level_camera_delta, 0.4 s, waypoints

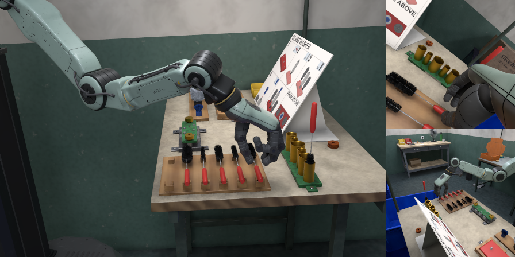R 139 429 854, 1 100 0, 100 -1 2, 18, tips 19 37 148, 31 75 150, 8 75 150, -14 49 80. Base. Camera 1349, -2 38 93, 100 5 0

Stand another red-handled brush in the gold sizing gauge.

R501520500500501500499t500500500i500500500m500500500r500500499 B500500500
